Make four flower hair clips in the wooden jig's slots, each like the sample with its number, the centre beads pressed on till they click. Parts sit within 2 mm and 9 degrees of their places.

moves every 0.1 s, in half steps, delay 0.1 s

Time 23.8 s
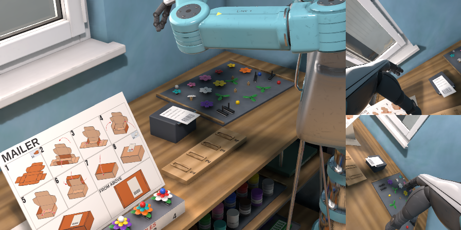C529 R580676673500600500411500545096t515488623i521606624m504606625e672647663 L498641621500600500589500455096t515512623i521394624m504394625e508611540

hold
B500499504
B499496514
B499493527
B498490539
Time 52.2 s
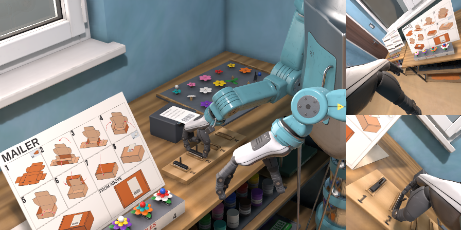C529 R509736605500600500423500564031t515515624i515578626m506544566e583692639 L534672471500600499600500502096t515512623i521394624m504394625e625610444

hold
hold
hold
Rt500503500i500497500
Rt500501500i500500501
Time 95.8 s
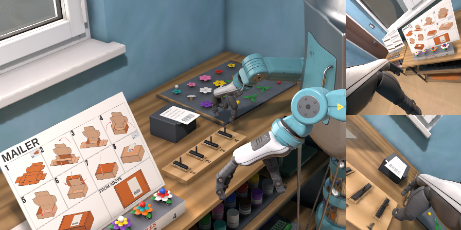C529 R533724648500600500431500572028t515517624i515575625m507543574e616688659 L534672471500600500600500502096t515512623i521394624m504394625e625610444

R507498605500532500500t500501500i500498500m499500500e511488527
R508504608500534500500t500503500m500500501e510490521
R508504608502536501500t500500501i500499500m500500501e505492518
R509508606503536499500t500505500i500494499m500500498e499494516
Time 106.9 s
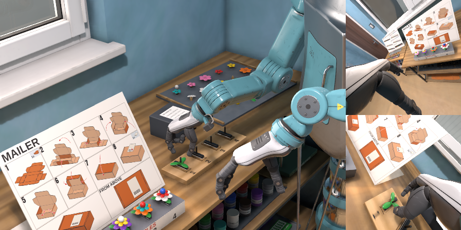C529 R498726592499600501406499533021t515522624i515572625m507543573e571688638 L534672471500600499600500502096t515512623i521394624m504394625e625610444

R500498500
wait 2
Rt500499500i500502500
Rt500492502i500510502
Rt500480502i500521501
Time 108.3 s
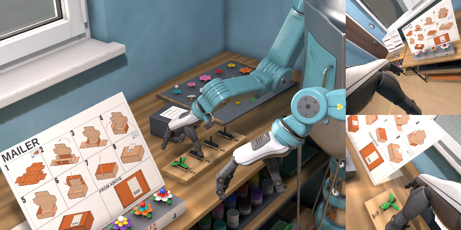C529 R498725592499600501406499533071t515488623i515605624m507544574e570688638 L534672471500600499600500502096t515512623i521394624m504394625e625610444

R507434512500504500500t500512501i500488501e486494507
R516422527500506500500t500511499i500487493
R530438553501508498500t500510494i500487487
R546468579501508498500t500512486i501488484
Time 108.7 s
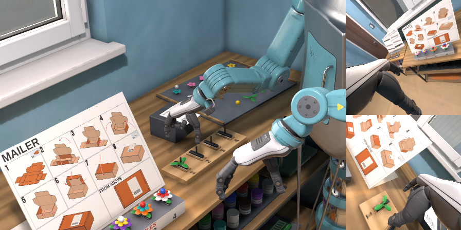C529 R500711596499600501407498536047t515503624i515586622m507544574e570688641 L534672471500600500600500502096t515512623i521394624m504394625e625610444

R555494591500510500500t500511484i501490489
R557512595500512500500t500509488i501490495
R557520595501512498500t501511494i500495498e567500580
R556522597501510498500i500496500e569492584
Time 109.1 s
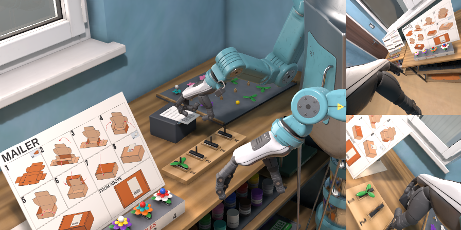C529 R511711615499600500410499543026t516517607i517572608m507544574e582689657 L534672471500600500600500502096t515512623i521394624m504394625e625610444

R556522597501510498500t500500499i500497499e573486582
R557522595500512500500t500497500i500498500e578478578
R557522595500512500500t500501500
R557522595501510498500
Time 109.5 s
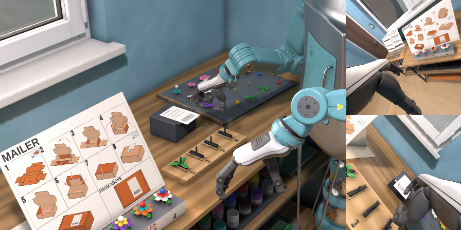C529 R523715636499600500414499550021t516520606i517569607m507544574e599685674 L534672471500600500600500502096t515512623i521394624m504394625e625610444

R555522594501510498500t501504500
R555524594500512500500t500501500i500498500
R555524594500512500500t500501500i500501500
R557524595500510500500i500501500e573424553
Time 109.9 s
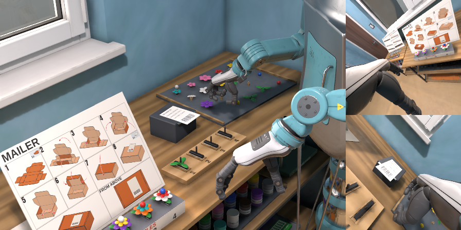C529 R536721658500600500418500558017t517524606i517568607m507544574e616673688 L534672471500600500600500502096t515512623i521394624m504394625e625610444

R557524595500510500500e568424542
R554526596503512499500e564430530
R555526594503512499500
R557524595500510500500
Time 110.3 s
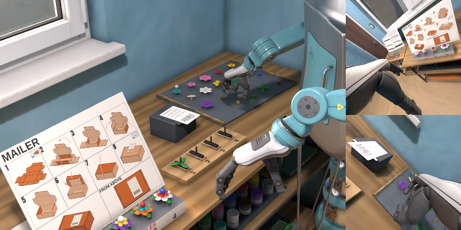C529 R546725676500600500422500563017t517524606i517570607m507544574e630657695 L534672471500600500600500502096t515512623i521394624m504394625e625610444

R557526595500510500500
R555526594500510500500
R553526590500508500500e548476479
R549526582500506500500e548498464
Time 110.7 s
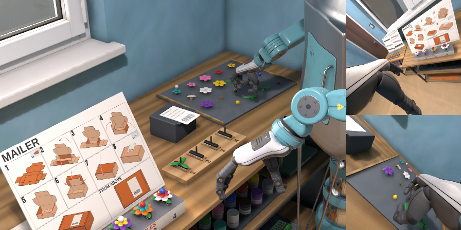C529 R558731695500600499427500568017t517524606i517570607m507544574e641648694 L534672471500600500600500502096t515512623i521394624m504394625e625610444

R538526559
R523524534
R509514516
hold
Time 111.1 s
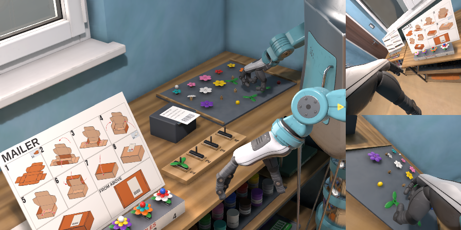C529 R565736706500600499428500570017t517524606i517570607m507544574e644648690 L534672471500600500600500502096t515512623i521394624m504394625e625610444

R500500500
hold
hold
R498510499
R498520499
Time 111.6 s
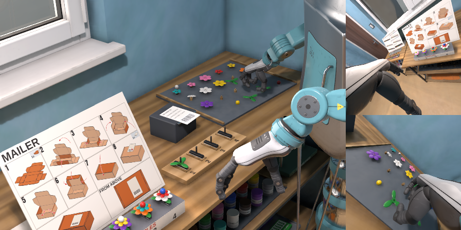C529 R565736707500600500428500570017t517524606i517570607m507544574e644649690 L534672471500600499600500502096t515512623i521394624m504394625e625610444

R500524500500502500500
R498524499
R500522500
R500520500
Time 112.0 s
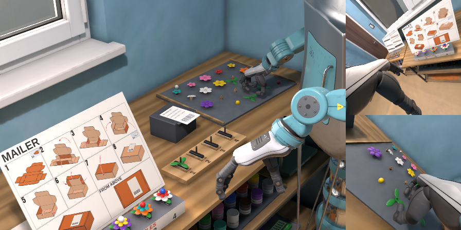C529 R564741707500600500429500570017t517524606i517570607m507544574e643653688 L534672471500600499600500502096t515512623i521394624m504394625e625610444

R500514500
hold
R500500500
hold
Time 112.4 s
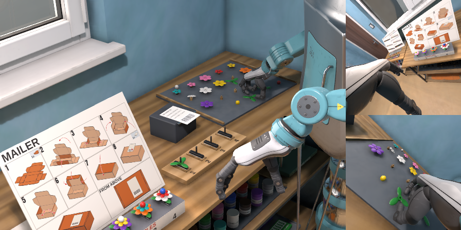C529 R564743707500600500429500570017t517524606i517570607m507544574e643655688 L534672471500600499600500502096t515512623i521394624m504394625e625610444

hold
R500502500
R500504500
R500506500
R500508500
R500506500
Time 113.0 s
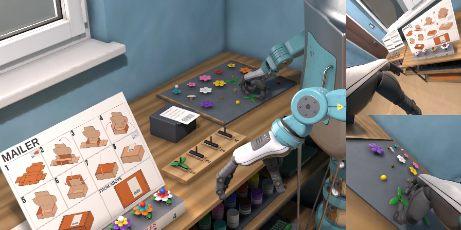C529 R564745707500600500429500570017t517524606i517570607m507544574e643655687 L534672471500600500600500502096t515512623i521394624m504394625e625610444

hold
Ri500500501
hold
hold
R500500500
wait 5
Rt501505500i500495500
hold
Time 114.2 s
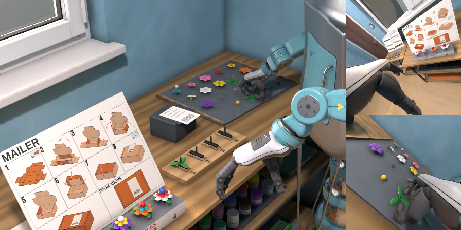C529 R564744707500600500429500570016t517525606i517568608m507544574e643655687 L534672471500600500600500502096t515512623i521394624m504394625e625610444

Ri501495500
Ri500495500
Rt500501500i500495500
Rt500502500i501495500
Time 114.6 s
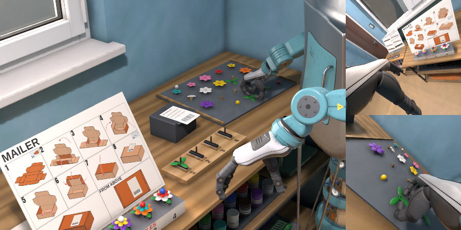C529 R564744707500600500429500570009t518530606i518563608m507544574e643655687 L534672471500600500600500502096t515512623i521394624m504394625e625610444

Rt500503500i501495500
Rt500504500i500495500
Rt500504500i500495500
Rt500503500i500495500
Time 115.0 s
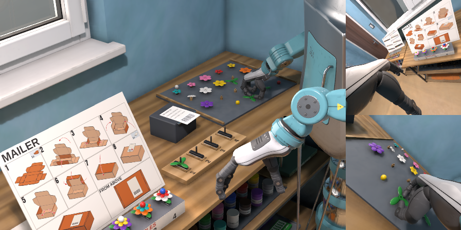C529 R564744707500600500429500570001t517534607i519556608m507544574e643655687 L534672471500600500600500502096t515512623i521394624m504394625e625610444

Rt500503500i501495500
Rt500500499i500499499
R503504499t501502498i501497498m500500498
Rm500500497
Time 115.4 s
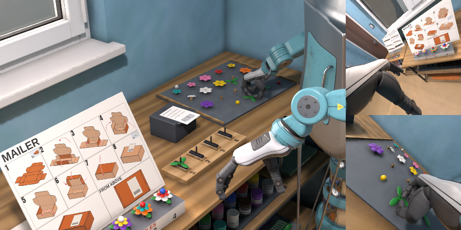C529 R564744707500600500429500570000t517534607i519555608m507544574e643655687 L534672471500600499600500502096t515512623i521394624m504394625e625610444

Rt501504498i501496498m500500497
R501502498m500500497
Rm500500497
Rm500500497
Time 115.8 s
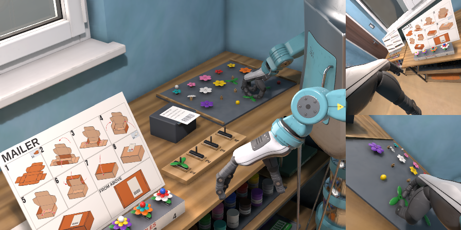C529 R564744707500600500429500570000t518534606i519555608m507544569e643655687 L534672471500600500600500502096t515512623i521394624m504394625e625610444

hold
R500498500m500500497
R499484497
R497468491
R488460463500498500500
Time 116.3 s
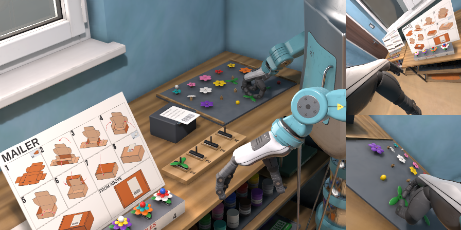C529 R564742706500600500429500570000t518534606i519555608m507544566e644653688 L534672471500600499600500502096t515512623i521394624m504394625e625610444

R478458435500496500500m500501499
R471462414500492500500e499514490
R467468404500490500500e489524491
R465474400500488500500e482534488
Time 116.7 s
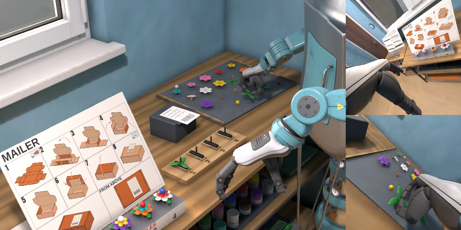C529 R560734692500600500426500567000t518534606i519555608m507545565e644656686 L534672471500600499600500502096t515512623i521394624m504394625e625610444

R462478401500488500500e477542485
R460480401500486500500e466550482
R457482402500486500500e459556478
R454484403498488499500e450562474
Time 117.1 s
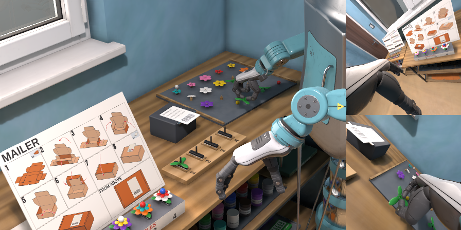C529 R552729671500600500420499560000t518534606i519555608m507545565e638666682 L534672471500600499600500502096t515512623i521394624m504394625e625610444

R451484403498488499500e444564468
R449484406500488500500e437564461
R445484409500488500500
R443486409498486499500
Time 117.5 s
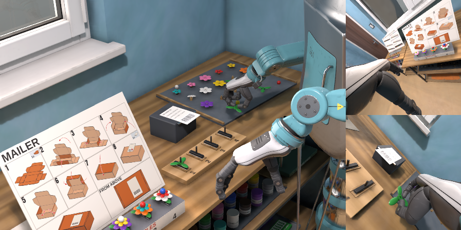C529 R541726651500600501415499553000t518534606i519555608m507545565e625680673 L534672471500600499600500502096t515512623i521394624m504394625e625610444

R439486411498486499500
R436490412500488500500
R434494415499488502500
R433500417497488501500
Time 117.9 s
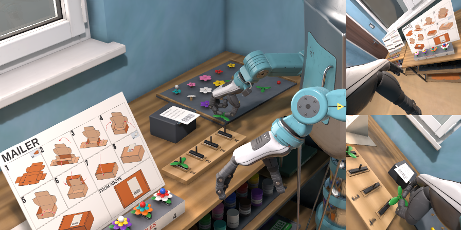C529 R528723632500600501411500545000t518534606i519555608m507545565e608690661 L534672471500600499600500502096t515512623i521394624m504394625e625610444

R431504419498488499500e421518445
R435512424500490500500e424510452
R443522434499492502500e428502471
R462530456e453500488
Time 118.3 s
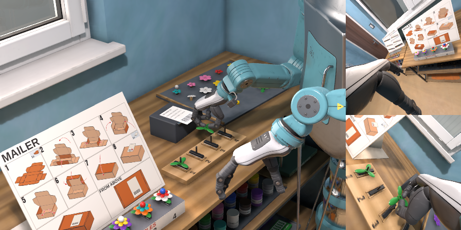C529 R513726614500600501407500537000t518534606i519555608m507545565e592692651 L534672470500600499600500502096t515512623i521394624m504394625e625610444

R481530478e480498494
R494520491
hold
hold
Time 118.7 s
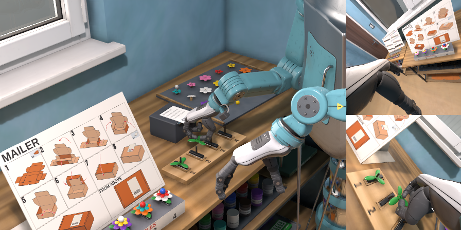C529 R511730611500600500407500537000t518534606i519555608m507545565e589692650 L534672471500600499600500502096t515512623i521394624m504394625e625610444

R501500503
hold
hold
R500500500
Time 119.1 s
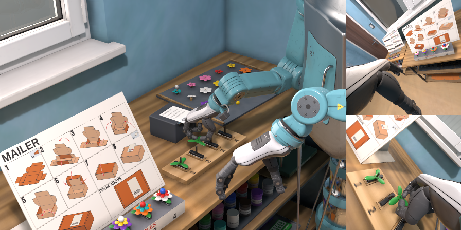C529 R511730611500600500407500537000t518534606i519555608m507545565e589692650 L534672471500600500600500502096t515512623i521394624m504394625e625610444

R499500494501500498500
R497500491502498494500e479498498
R493500488502498494500e473496501
R493502488502498494500e473496501
R495504489e479496498
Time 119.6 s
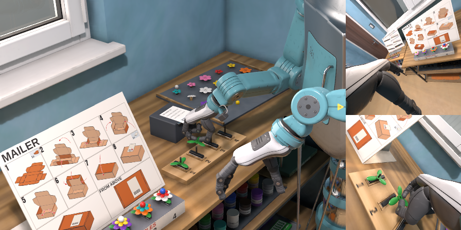C529 R510730609503600501407503536000t518534606i519555608m507545565e585691649 L534672471500600500600500502096t515512623i521394624m504394625e625610444

R497506491501500496500
R499508494
R499508497501500498500
R498510499
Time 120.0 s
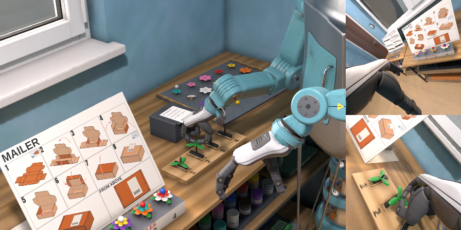C529 R510732608506600502407505536000t518534606i519555608m507545565e583691649 L534672471500600499600500502096t515512623i521394624m504394625e625610444

R500510500
R500510500
R500512500
R500512500
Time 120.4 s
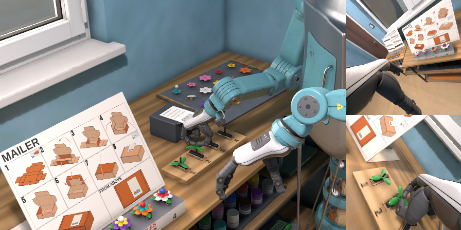C529 R509734608506600502407505536000t518534606i519555608m507545565e583691648 L534672471500600499600500502096t515512623i521394624m504394625e625610444

R500512500
R500510500
R500510500
R500510500
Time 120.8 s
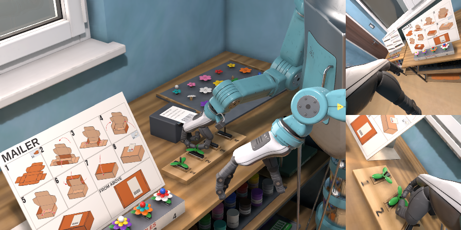C529 R509737608506600502407505536000t518534606i519555608m507545565e584691648 L534672471500600500600500502096t515512623i521394624m504394625e625610444

R500512500
R500508500
R500504500
hold
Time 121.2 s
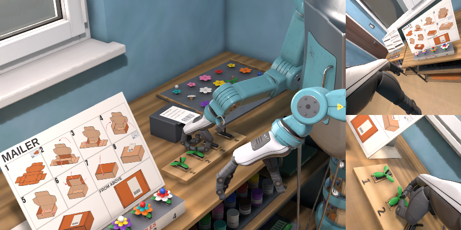C529 R509738608506600502407505536000t518534606i519555608m507545565e584691648 L534672471500600499600500502096t515512623i521394624m504394625e625610444

hold
Rt500502499i500498499
Rt499500500i500499500
Rt500499500i500501500
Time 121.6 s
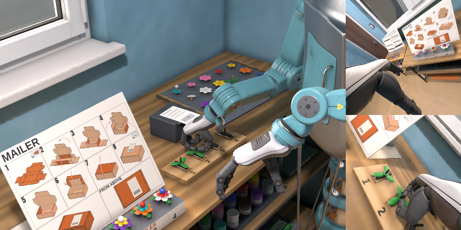C529 R509738608506600502407505536001t518534606i519555608m507545565e584691648 L534672471500600500600500502096t515512623i521394624m504394625e625610444

Rt500498500i500502500
Rt500497500i500503500
Rt500497500i500504500
Rt500492501i499512500m500499504
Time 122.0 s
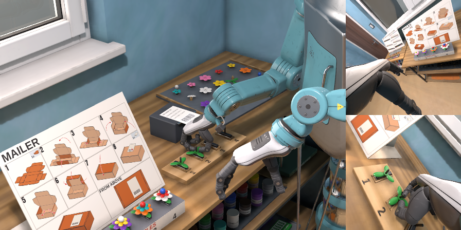C529 R509738608506600502407505536006t518531606i519558607m507545565e584691648 L534672471500600500600500502096t515512623i521394624m504394625e625610444

Rt499491501i497516500m500500506
Rt499495500i497515499m500499507
Ri497510499m499500505
R500490500i499505500m499500503
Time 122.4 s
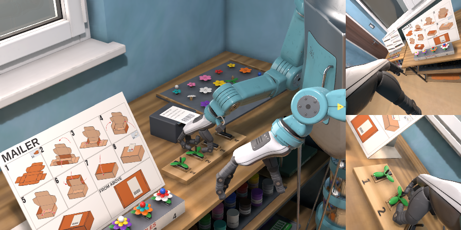C529 R509738608506600502407505536020t517524607i516575606m507544572e584691648 L534672471500600499600500502096t515512623i521394624m504394625e625610444

R500472500i500499501m500500502
R508452510500502500500i500495501
R523436527500504500500i501494501
R541442546500510500500
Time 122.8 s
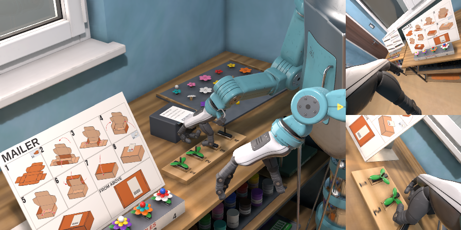C529 R513727611505600501407504538018t517524607i517571608m507544574e585691650 L534672471500600500600500502096t515512623i521394624m504394625e625610444

R558464567500516500500e548496551
R569486581502520501500i500499500e563492561
R571496585502522501500
R571500585502524501500
